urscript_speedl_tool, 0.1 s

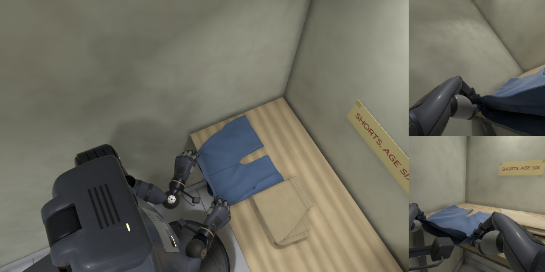R -45 1086 270, -1 70 72, 80 -42 42, 0, tips 16 40 125, 22 54 127, 2 49 126, -13 48 122, -28 50 109. L -128 1086 467, 38 55 74, -12 82 -56, 0, tips 15 -39 125, 21 -52 126, 2 -47 125, -12 -47 122, -27 -49 110. Base. Camera 1916, -8 89 46, 100 9 0

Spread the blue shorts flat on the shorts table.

speedl(in_tool([0.000, 0.000, 0.000, 0.00, 0.00, 0.00]), a=5) # right
rq_move(224) # right
set_thumb([-0.011, -0.149, 0.019]) # right
set_index([-0.001, 0.081, 0.000]) # right
set_middle([-0.007, 0.082, -0.001]) # right
set_ring([-0.001, 0.046, -0.001]) # right
set_little([0.008, 0.073, 0.002]) # right
speedl(in_tool([0.000, 0.000, 0.000, 0.00, 0.00, 0.00]), a=5) # left
rq_move(255) # left
set_thumb([0.000, 0.000, 0.000]) # left
set_index([0.000, 0.000, 0.000]) # left
set_middle([0.000, 0.000, 0.000]) # left
set_ring([0.000, 0.000, 0.000]) # left
set_little([0.000, 0.000, 0.000]) # left
set_base([0.000, 0.000, 0.00])
